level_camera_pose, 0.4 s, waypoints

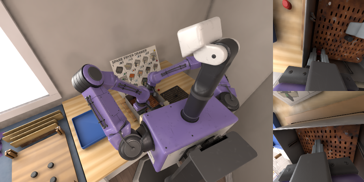R 42 759 623, -36 90 -23, 76 43 49, 0. L 28 757 507, 0 100 0, 84 0 55, 17. Base. Camera 796, 0 72 69, 100 1 0
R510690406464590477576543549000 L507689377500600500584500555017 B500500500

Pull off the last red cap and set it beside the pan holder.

R511692406465591477576542549000 L507686377500600500584500555000
